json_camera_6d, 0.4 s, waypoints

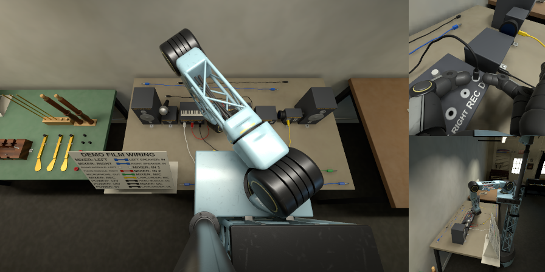R 281 -130 1168, 77 -23 59, 50 80 -34, 20, tips 0 -23 158, 30 122 159, 0 20 160, -30 121 160. Base. Head 0 69. Camera 1113, 0 -36 -93
{"arm": {"position": [0.281, -0.130, 1.168], "rotation": [0.397, -0.559, -0.728, 0.497, 0.797, -0.342], "gripper": 0.020, "thumb": [0.000, -0.023, 0.158], "index": [0.030, 0.122, 0.159], "middle": [0.000, 0.020, 0.160], "ring": [-0.030, 0.121, 0.160]}, "base": [0.000, 0.000, 0.000], "head": [0.000, 1.200]}

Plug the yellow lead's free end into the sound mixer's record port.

{"arm": {"position": [0.259, -0.129, 1.117], "rotation": [0.485, -0.589, -0.646, 0.488, 0.796, -0.359], "gripper": 0.023, "thumb": [0.000, -0.024, 0.158], "index": [0.030, 0.124, 0.158], "middle": [0.000, 0.022, 0.160], "ring": [-0.030, 0.124, 0.157]}, "base": [0.000, 0.000, 0.000], "head": [0.000, 1.198]}
